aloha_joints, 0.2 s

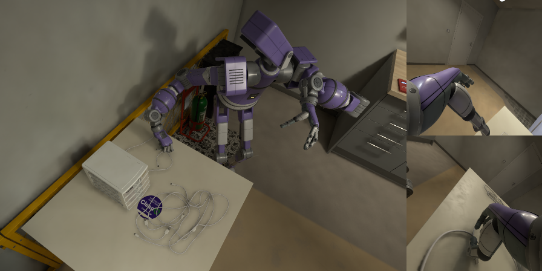R joints -28 24 54 94 97 -66 -98, 137 -506 11, 15 -10 -98, 82 57 7, 11, tips 17 29 106, 17 66 108, 6 43 74, -10 40 66. L joints 117 29 -62 129 -131 92 -45, 467 -56 499, 34 -75 -57, -92 -40 -1, 96, tips 15 12 123, 21 -106 124, 4 -106 125, -13 -107 122. Torso joints 446. Camera 902 -626 1231, -54 24 -80, 25 96 12
[2.035, 0.502, -1.087, 2.260, -2.292, 1.601, -0.791, 1.00, 0.015, 0.012, 0.123, 0.021, -0.106, 0.124, 0.004, -0.106, 0.125, -0.013, -0.107, 0.122, -0.485, 0.422, 0.937, 1.643, 1.686, -1.160, -1.708, 0.11, 0.017, 0.029, 0.106, 0.017, 0.066, 0.108, 0.006, 0.043, 0.074, -0.010, 0.040, 0.066, 0.446]

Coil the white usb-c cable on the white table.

[2.036, 0.502, -1.087, 2.260, -2.292, 1.601, -0.791, 1.00, 0.015, 0.012, 0.123, 0.021, -0.106, 0.124, 0.004, -0.106, 0.125, -0.013, -0.107, 0.122, -0.507, 0.424, 0.961, 1.680, 1.694, -1.170, -1.679, 0.11, 0.017, 0.029, 0.106, 0.018, 0.065, 0.107, 0.006, 0.043, 0.074, -0.010, 0.040, 0.065, 0.446]
